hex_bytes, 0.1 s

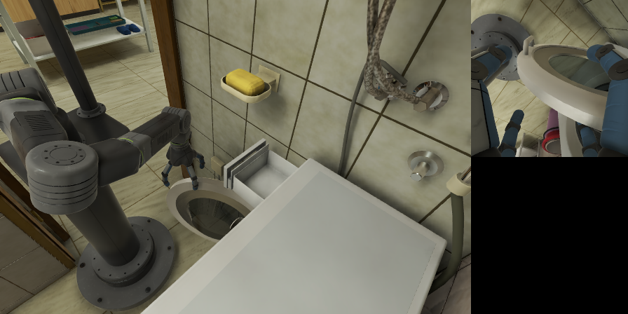R -164 718 599, 0 100 0, 61 0 -79, 128, tips 0 -72 147, 72 0 147, 0 72 147, -72 0 147. Camera 1362, 2 72 69, 100 -3 0

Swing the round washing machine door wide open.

8FB7757F680080080028D800800800800800800800800800800800800
